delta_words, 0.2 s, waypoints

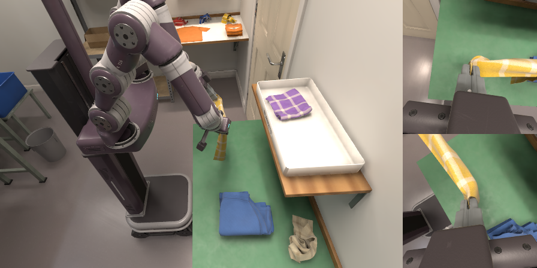R 28 602 578, 20 83 51, 93 -1 -36, 3. L 11 599 778, 56 83 -3, -3 -1 -100, 4. Base. Camera 1653, -5 73 68, 100 7 0

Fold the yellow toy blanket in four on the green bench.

R right 1 cw 1 open 1 L down 1 away 1 tipaway 0 open 2 B500501500
